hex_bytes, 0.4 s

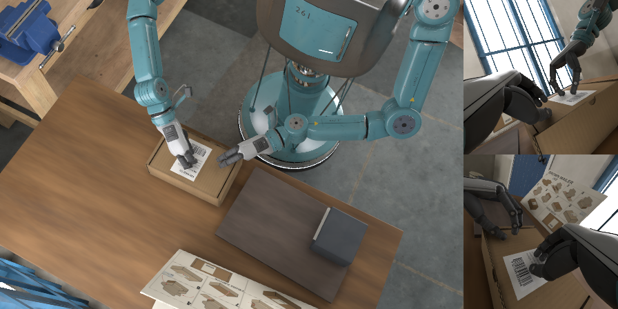R -74 1161 475, 34 94 -8, 19 -15 -97, 16, tips 15 31 124, 21 62 125, 4 63 125. L 17 1159 465, -74 66 -14, 49 67 56, 13, tips 16 -34 124, 21 -62 125, 4 -62 125. Base. Camera 1252, 3 92 38, 100 -3 0

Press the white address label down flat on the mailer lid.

856810737800800800D3C7FE80580C800800800800800800800800800800800800BCF7F08347F8800800800800800800800800800
